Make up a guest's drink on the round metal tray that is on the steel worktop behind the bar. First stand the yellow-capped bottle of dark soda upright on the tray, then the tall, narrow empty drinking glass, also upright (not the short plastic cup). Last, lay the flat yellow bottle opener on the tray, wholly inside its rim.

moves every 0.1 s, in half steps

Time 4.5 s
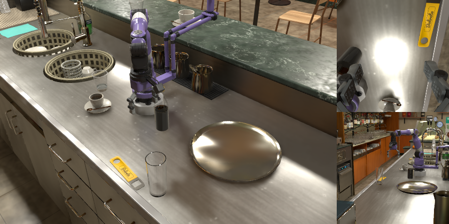C535 R477651478500600500426500433082

hold
R497494514497496499500
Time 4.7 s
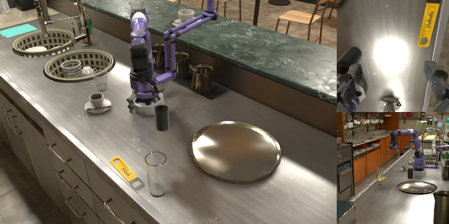C535 R477651478500600500426500433082

R494482537497490497500
R490470560493486494500
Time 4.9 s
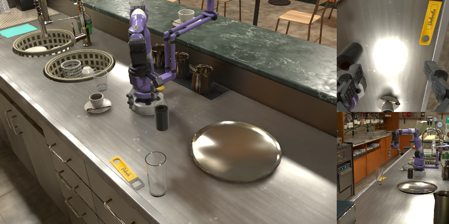C535 R476649484502600498429500429082

R489464578489482494500
R497472592489476494500
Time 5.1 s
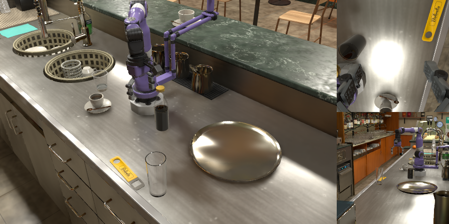C535 R475645493505600492435497424082

R510486598490472491500
R526508595490472487500
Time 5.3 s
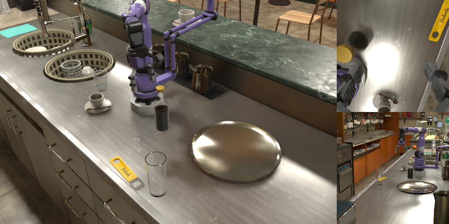C535 R477644503509599488443496418082

R543528588492474481500
R548538575495480478500
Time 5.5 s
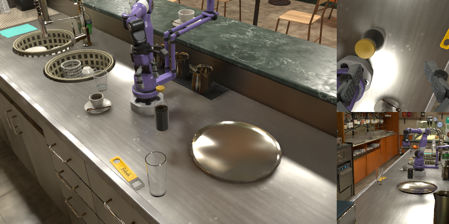C535 R482647513517598486450496413082

R542536561497488477500
R529524540499492483500
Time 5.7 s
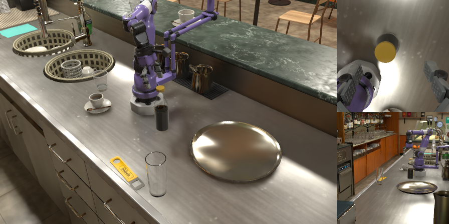C535 R486651518525596485453499412082

R513510516
R503502503
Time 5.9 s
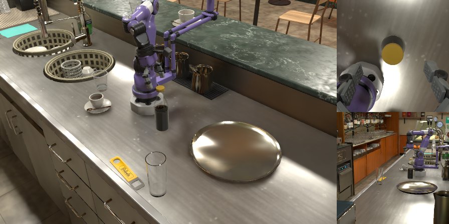C535 R487652520527595486454500411082

hold
hold
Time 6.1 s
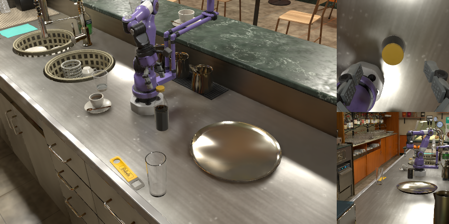C535 R487652519527595486454500411082

R504514498
R511534495
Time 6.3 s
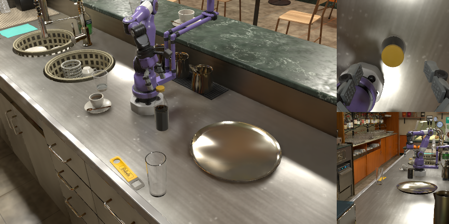C535 R487654519527595486454500411082

R512542493
R510542494
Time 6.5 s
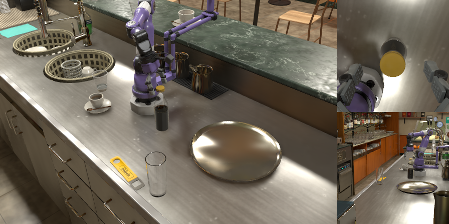C535 R489659518527595487454501411082

R507528497
R504512498
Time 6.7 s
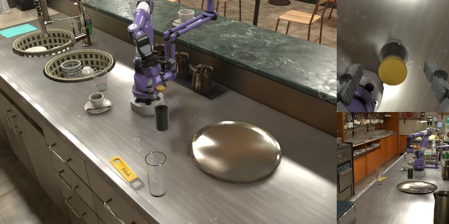C535 R489661518527595487454501411082

hold
hold
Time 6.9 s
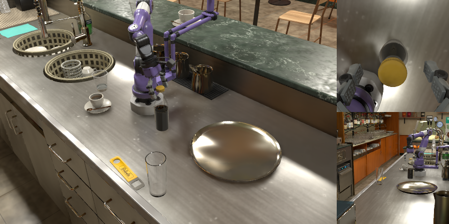C535 R490662518527595486454500411082

R500498500500500500460
R500500500500500500460
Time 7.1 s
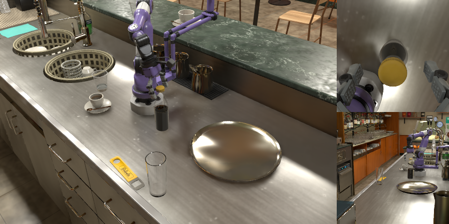C535 R490661518527595486454500411082

R500500500500500500460
hold
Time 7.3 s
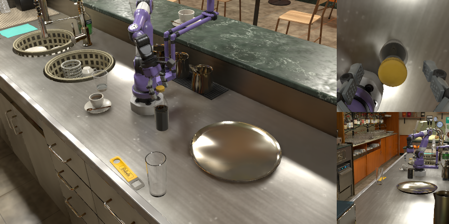C535 R490661518527595487454500411074

R500500500500500500460
R500500500500500500460
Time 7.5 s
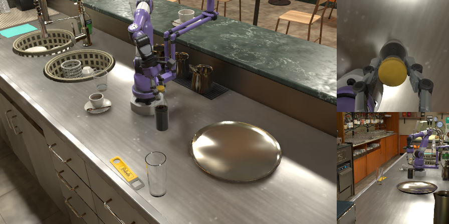C535 R490661518527595486454500411034

R500500500500500500460
R500502500500502500490
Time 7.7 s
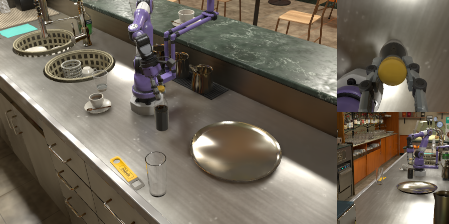C535 R489661518527595486454500411030

R500502500500500500490
R500484500500500500490
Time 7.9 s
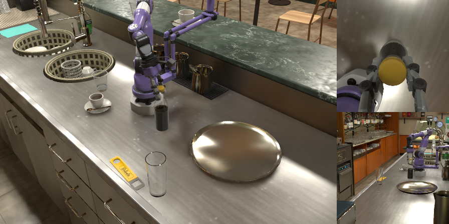C535 R489661518527595486454500411030

R502458499
R524446490498502501500
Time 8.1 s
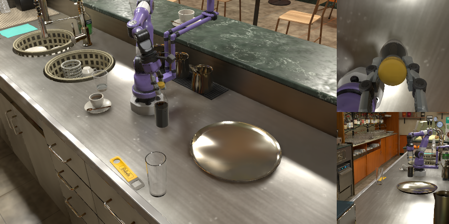C535 R490655518526595487453501412030

R560452478498504501500
R589470470499504498500
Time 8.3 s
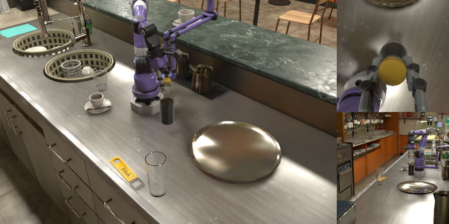C535 R498651515525596486452500412030

R600484465499506498500
R604494464499506498500
